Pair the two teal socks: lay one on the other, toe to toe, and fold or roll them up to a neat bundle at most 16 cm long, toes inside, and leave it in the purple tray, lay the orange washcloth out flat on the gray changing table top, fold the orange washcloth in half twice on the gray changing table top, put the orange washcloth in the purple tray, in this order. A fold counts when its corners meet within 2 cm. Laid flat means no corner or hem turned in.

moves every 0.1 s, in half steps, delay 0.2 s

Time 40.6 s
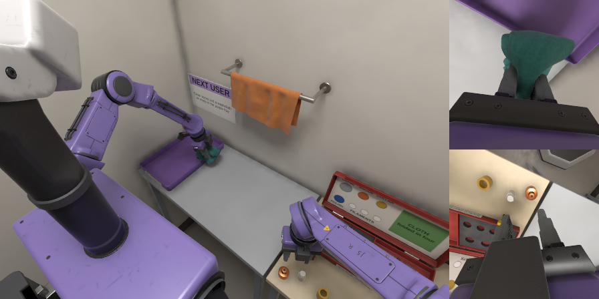C543 R538677316500600500401500515045e568595243 L463692454523595520526474593025e412580398

L432542622509468484500
L441556605507472486500
L458570574505480490500
L474574545504488494516
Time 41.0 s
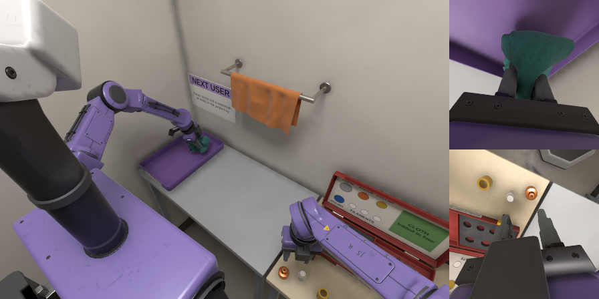C543 R538677316500600500401500515045e568595243 L453697471526593527510470595025e404592403

L489554521
L498526506502498500530
L504502502
L504496498502500500516
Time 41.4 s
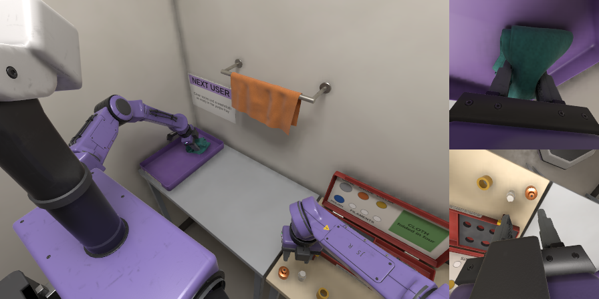C543 R538677316500600500401500515045e568595243 L450706477527592530503468595056e403602404

L504494498
L502494498
L500494500500500500500
L500496500
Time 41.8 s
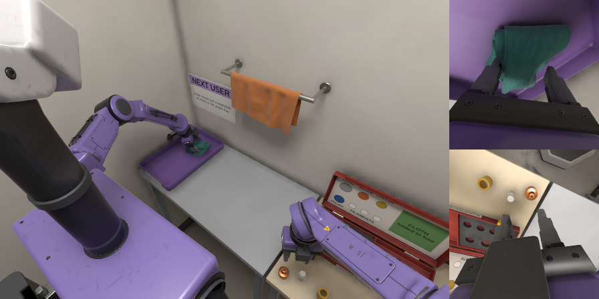C543 R538677316500600500401500515045e568595243 L450705477527591530503468595072e403601404

hold
hold
hold
R500500502 L506458492500502500503
R500498506500498496500 L511418481502504502500
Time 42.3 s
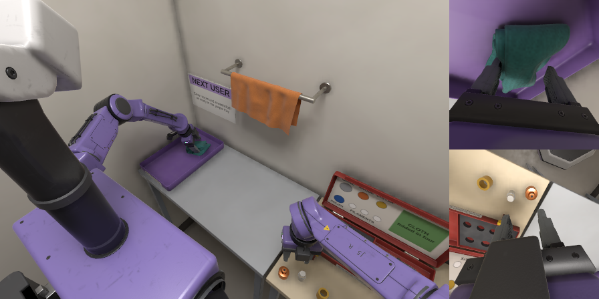C543 R538677316500600500401500515045e568595243 L450705477527591530503468595072e403601404

R504492530503488480500 L518386463516510499500
R507482556506478460500 L525384443530516498493
R508474584509466441500 L527402431544520496500
R507470600510460429503 L524422425552522493496
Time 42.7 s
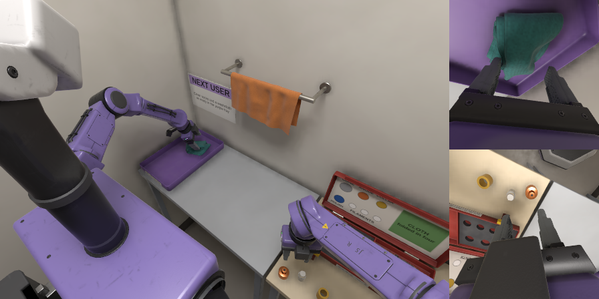C543 R539676320508600501401508510045e568592249 L453691472529589535507461592068e402586401

R508468610510456425500e459426670 L520434425556522491500
R510468612512456423500e439434671 L520438425558522489495
R510468610512456421500e422442664 L520436425560520489500
R509466608512454421500 L522436427560520489497
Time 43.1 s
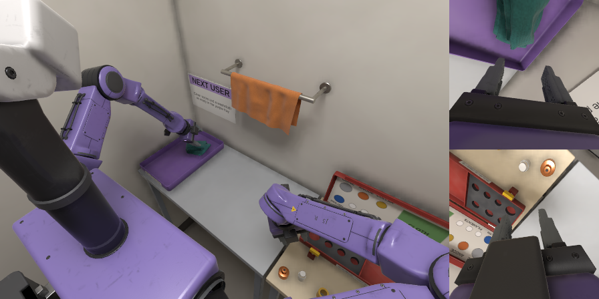C543 R540672333539591509409540493048e563580274 L457681462536577552515440579059e418568390

R507464608514454421500 L522436429562520489500
R506460610516454421500 L527436433564522489497
R503454608522456421500 L535432434563522485500
R499448606526456423500 L543428438565524481500e555522473
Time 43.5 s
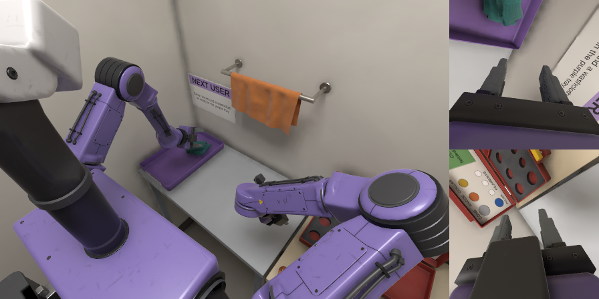C543 R542666352571563530441577477048e548573297 L461670449549552570518416551053e436564377

R497442602532454426500 L551422443565524475500e526524499
R493438594535456432500 L552422451563524471500e518528509
R494452570528466451500e448518543 L538442466545518476500e516526507
R494470540e522538509 L523466481527510485497e514520503
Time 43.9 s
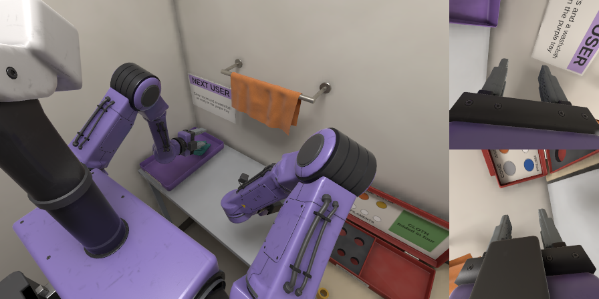C543 R542660366580531552477595479048e529570313 L467660441561525575514403522053e442567374

Re585556484
Re607568469
Re610580460
R502500500502500500500e604586455
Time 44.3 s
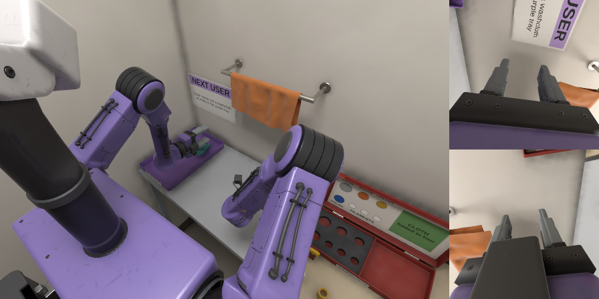C543 R541655373576513563495599486048e535577313 L471654438566508574506400506050e444569375

Re596594451
Re584600450
R504492506506496494500e568594452 L508492498506502496500e498502504
R501470526521484477500e535560476 L528468491521510485500e501514512
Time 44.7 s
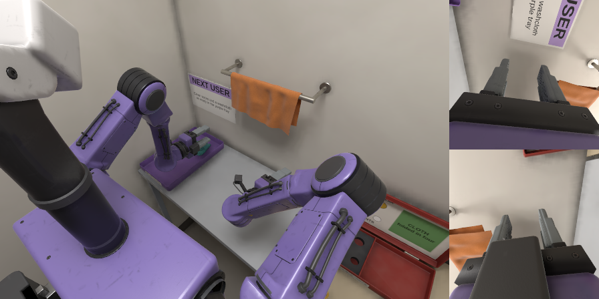C543 R540655373576513563495599487048e550591306 L471654438566508574506400505050e444570375

R495446550536470460500e504522502 L549442483539518472500e513530511
R485428567547458450500 L565420483550524461500e521542513
R480420573553454447500 L573414482556528455500e525550513
R478416573555452447500 L579408482558528453500e515550519
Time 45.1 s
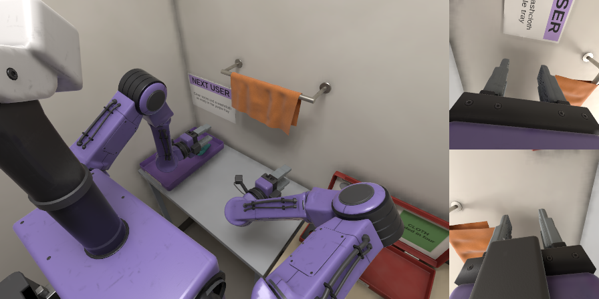C543 R540648379569491572511599502048e554597304 L477647436571489569495401490050e445573376

R481424565552456451500 L573416482554526457500e509548522
R486446545536468464500 L549440487539518470500e503532516
R491470524 L526468493521510483500
L508488498
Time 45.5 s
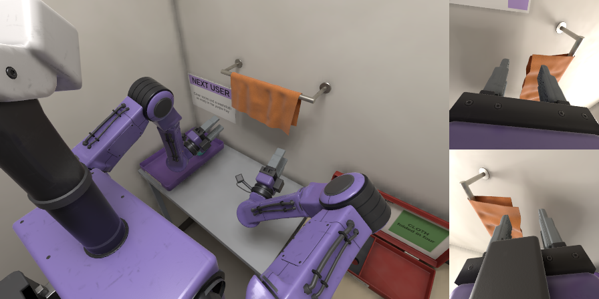C543 R538638389547458578530590530048e549596308 L487635434574458553472410467050e447579379

hold
hold
R500500500
R502498506 L504496504
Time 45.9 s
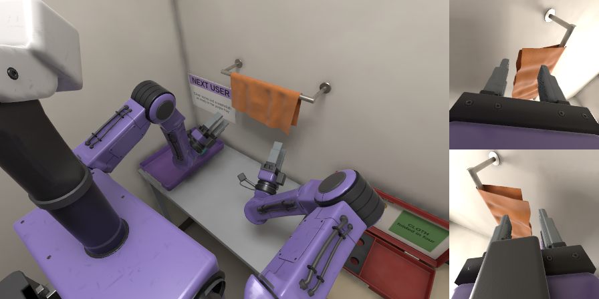C543 R537635391540451578534587537048e549596309 L489633433573451548467413463050e447580379

R511490519 L517486513
R518482535 L529474521
R524476545 L539468528
R527476551500498502500 L546466532
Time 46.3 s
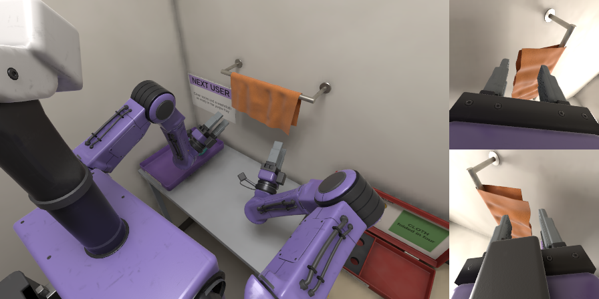C543 R537634392540451578534587537048e549596309 L490632434573451548467413463050e446579380

R529474553 L548464534500502500500
R529476549500498502485 L544466532500502500484
R522484537 L531478524
R515492523500500500483 L521490517500500500483
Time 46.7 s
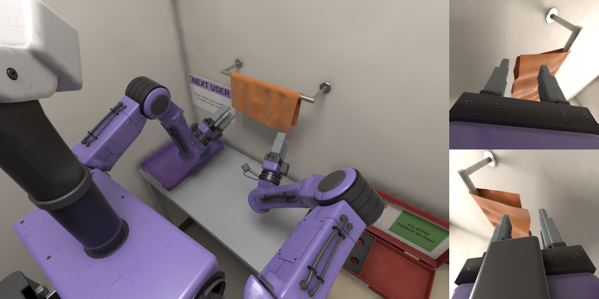C543 R542630400540451578533587538044e548595309 L497626439573451548466414463045e443577381

R511498515 L513498511
R509500512500500500484 L510500509500500500484
R508502510 L508502510
R508502508 L508502510
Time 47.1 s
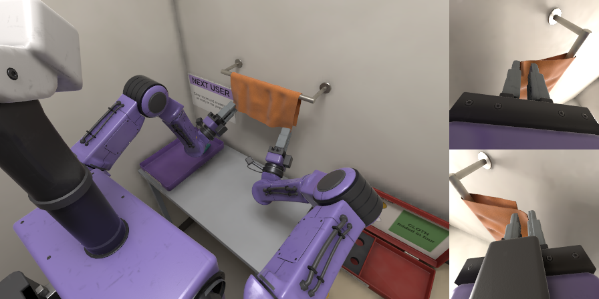C543 R544629404540451578533586538002e548595309 L501624442573451547466414463002e443577382

hold
hold
hold
R500500500
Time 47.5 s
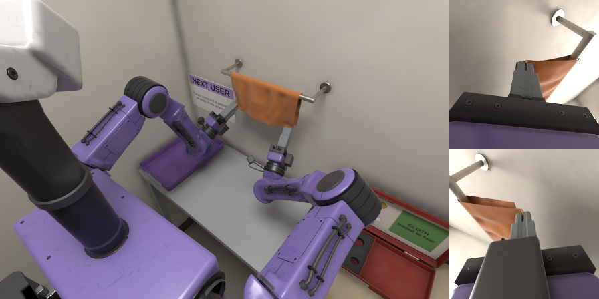C543 R546629405540451578533587538002e548596310 L502625443573451547466414463002e443578382

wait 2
R485506479481500517500 L485510479481500519500e476452491
R470512455460500534500 L470522457462500536500e453410474
R455516434444500549500 L455530436445500551500e432376455
R446516423439500555500 L448532423439500555500e423372440
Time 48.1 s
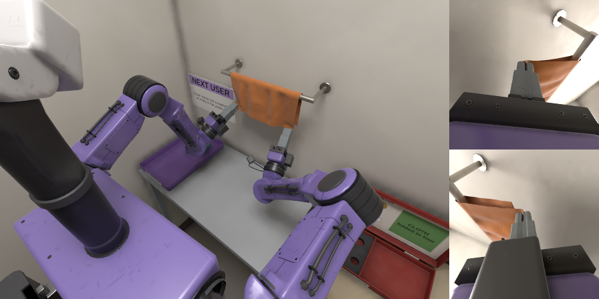C543 R544631403544465582524593527002e550593307 L500627441577464552475407473002e440573381

R444520419437500557500 L446536421437500557500e418378428
R444526419435500559500 L446544421435500559500e416388418
R444538415435498559500 L446556417433500559500
R441548407437498557500 L441562407435500557500
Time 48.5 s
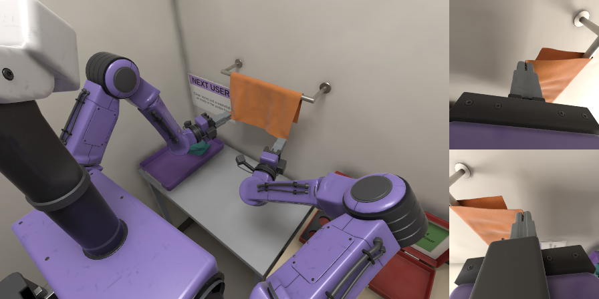C543 R536633391549502587498600499002e557584294 L493631430582501557501400501002e428554371

R441558397441498555500 L439570399439500555500
R445564397445500551500 L443570399445500551500
R468560420454500542500 L466562424454500542500
R500546456464500532500 L498546458464500534500
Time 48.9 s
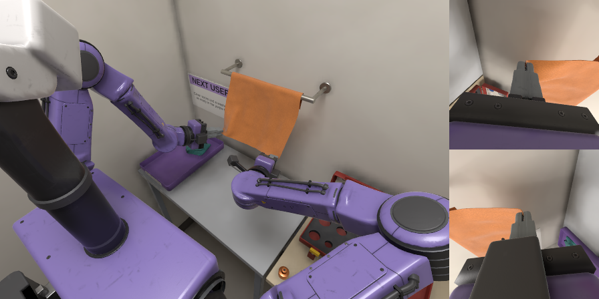C543 R526643374540547579467588465002e562582282 L483642413574546548532412536002e418543359

R540522504e522526459 L536522506
R570500544490500508500 L568498545490500508500
R590484570500500500500 L588482570500500500500
R596476581504500496500 L596474581504500496500e530530543
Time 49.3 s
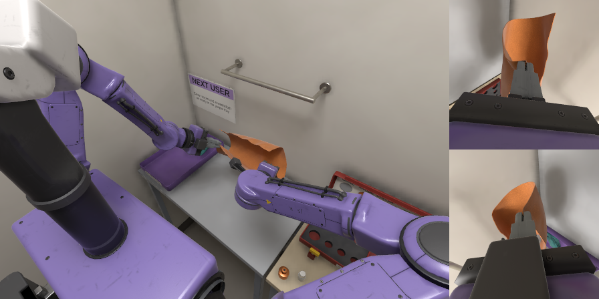C543 R532646374535560572458579454002e565585276 L488646413568560542541421546002e417542359

R598472583506500494500 L596472585506500496500e532534546
R598470585506500494500 L596470585508500494500e532538546
R600470585508500494500 L596470585508500494500e535542548
R596472581 L594472581508500494500
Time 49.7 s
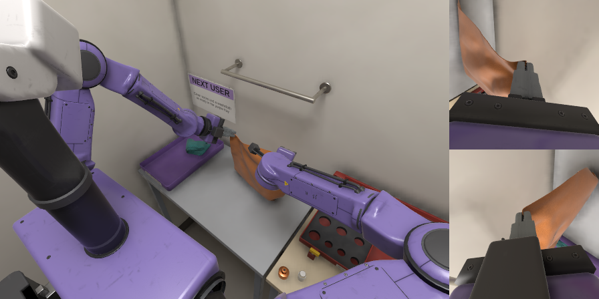C543 R545642386536558573460581456002e566587276 L501642425569558543540419544002e421547366

R571480558506500496500 L569478561
R540486534
L515492513
hold
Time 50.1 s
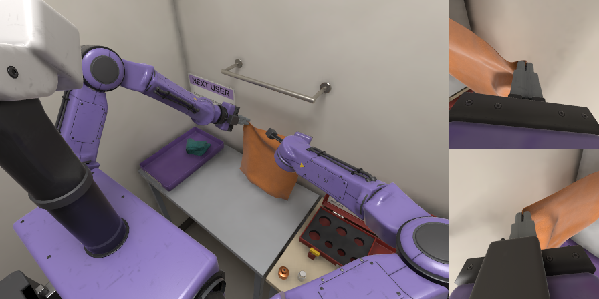C543 R557639396537555575462582458002e565588279 L514639435571555545538417542002e426553372

hold
hold
R502502502
hold
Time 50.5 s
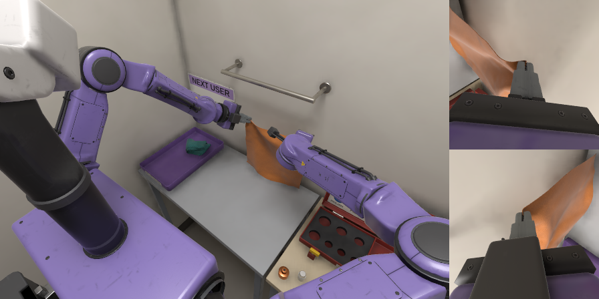C543 R557638396537554575462583459002e565588279 L514638435571554545538417541002e426553372

L500502500
R500500500
hold
hold
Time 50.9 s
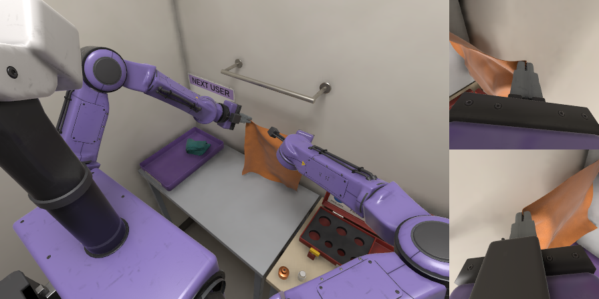C543 R557639397537554575462583459002e565588279 L514639436571554545538417541002e426553372

L502500502
hold
R500500500
hold
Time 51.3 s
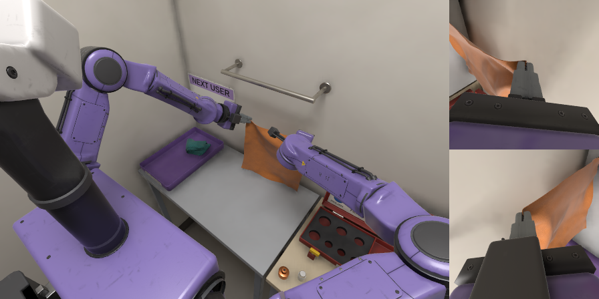C543 R558639397537554575462583459002e565588279 L514639436571554545538417541002e426553372

hold
hold
hold
hold
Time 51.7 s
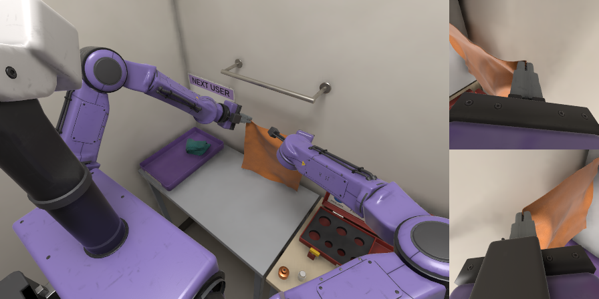C543 R558639397537554575462583459002e565588279 L514639436571554545538417541002e426553372

hold
hold
hold
hold
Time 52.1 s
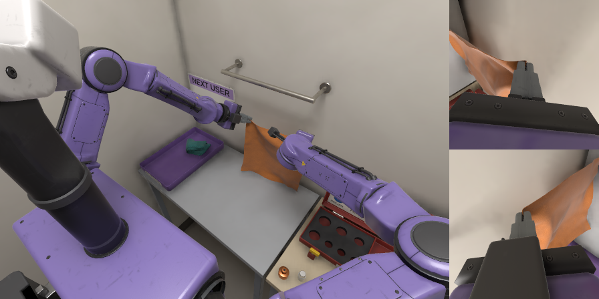C543 R558639397537554575462583459002e565588279 L514639436571554545538417541002e426553372

hold
hold
hold
hold
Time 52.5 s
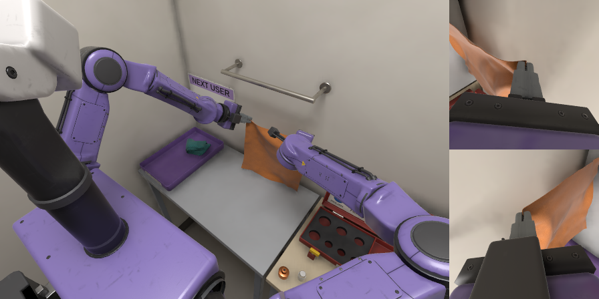C543 R558639397537554575462583459002e565588279 L514639436571554545538417541002e426553372

hold
hold
hold
hold
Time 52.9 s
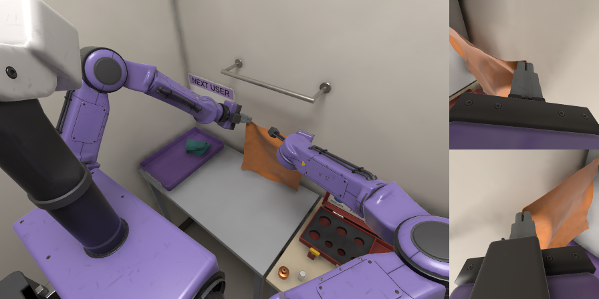C543 R558639397537554575462583459002e565588279 L514639436571554545538417541002e426553372

hold
R504496506 L508496510500500498500
R508490510502500498500 L517492519502500498500
R513486513 L525488527
R513486515504500498500 L528486531504500498500
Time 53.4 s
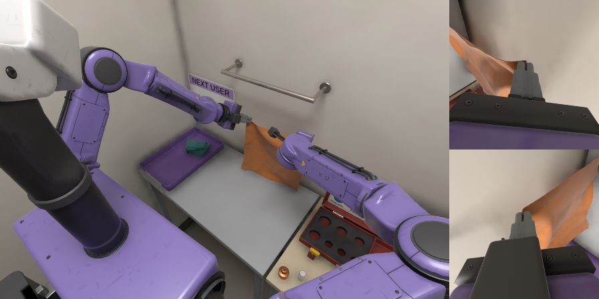C543 R558639397537554575462583459002e565588279 L515638436571554545537417541002e426554373

R515486515504500498500 L530484533504500496500
R511488511 L525486527
R494504494500500500500 L502502502500500500500
R475522473496500504500 L473524471496500504500
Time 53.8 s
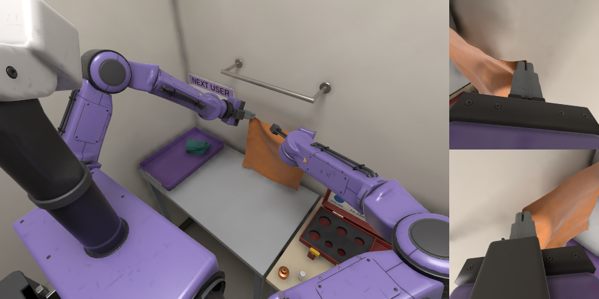C543 R560636399538553576463584460002e565588280 L519636441572552546536416540002e427556375

R460540454492500506500 L449540447492500506500
R451548442490500508500 L438548431490500508500
R447556439488500509500 L434556427488500509500
R445562439489500511500 L432564425489500511500
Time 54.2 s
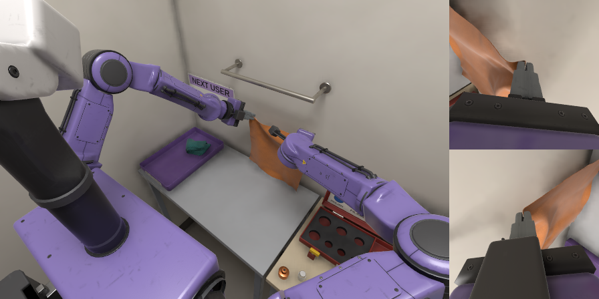C543 R556641394537555575462582458002e565588278 L514640436571555544538417542002e427554373

R441572437487500511500e509518486 L432572423487500511500
R439580433485500513500 L430580421487500513500
R432590425483500515500 L426590418483500517500
R428596420481500519500 L422598414481500519500e508504500
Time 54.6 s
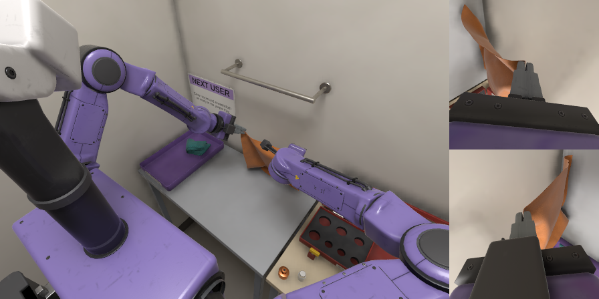C543 R547651385534562571457577453002e567591276 L504651424568561541542422547002e427551368

R424604414477500521500 L421604412477500521500
R422608414475500521500 L419606412475500521500
R421610412475500521500 L421608412475500523500
R419610412475500521500 L421608412475500523500
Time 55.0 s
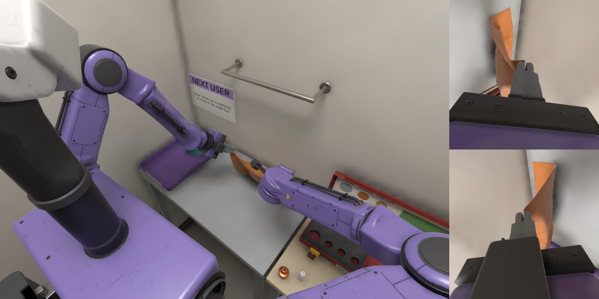C543 R535667372527572564450567445002e568595275 L492667411561572534549433555002e429552369

R421608412475500521500 L421608412475500523500
R421608410475500523500e501554512 L421608412475500521500
R419608412475500523500 L419608412475500523500
R419608412475500523500 L419608412475500523500
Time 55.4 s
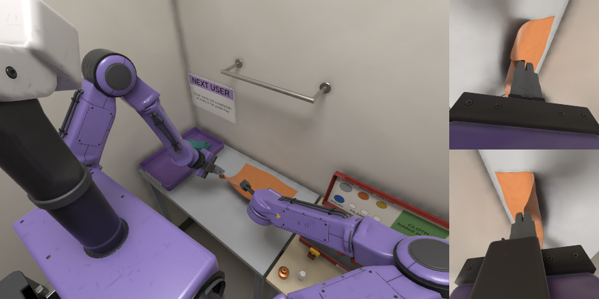C543 R525682360519581555444555438002e568601277 L481681399553581525556445562002e433557372

R424604414475500521500 L424604416477500521500
R428596420477500519500 L426596420477500521500
R436582427479500517500 L434582427481500517500
R445566439483500515513 L445566439483500515513
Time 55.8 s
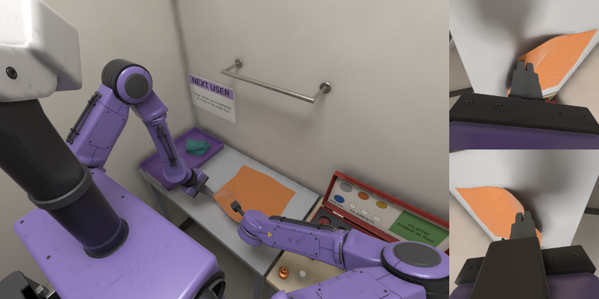C543 R511700345508590542437538432002e567610280 L468700384542590512562462569002e440567376

R462540458489500511500 L462540458489500511500
R479518475494500506524 L479518477492500506515
R492500490 L492500490
R496490494498500502507 L496490494498500502508
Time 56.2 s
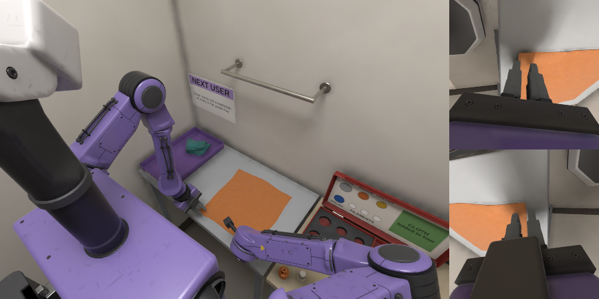C543 R504708337502594535435528429030e566616282 L461708376536593506564471571030e443573379

R489468489494500506500 L489468489494500504500
R485450483490498508500 L483450483490500508500
R485452483 L485452483
R489470489494500504500
